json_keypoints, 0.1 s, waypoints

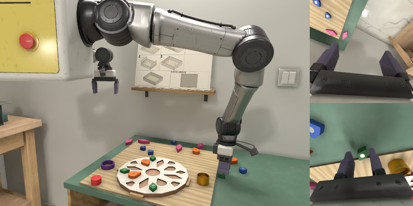R 224 -616 894, 0 0 -100, -93 36 0, 36. L 442 -76 1166, 0 0 -100, 0 100 0, 94. Base. Camera -552 -378 1290, 98 6 -18, 6 -100 1
{"right": {"points": [223.8, -615.6, 1013.9, 250.2, -626.0, 894.0, 198.0, -605.7, 893.8]}, "left": {"points": [442.4, -75.8, 1285.9, 442.3, -18.8, 1165.9, 442.4, -132.8, 1165.9]}, "base": [0.0, 0.0, 0.000]}

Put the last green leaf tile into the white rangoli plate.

{"right": {"points": [223.6, -614.6, 1000.1, 249.8, -625.8, 880.2, 197.5, -605.4, 880.1]}, "left": {"points": [442.3, -75.8, 1285.9, 442.2, -18.7, 1165.9, 442.3, -132.7, 1165.9]}, "base": [-0.1, -0.1, 0.001]}
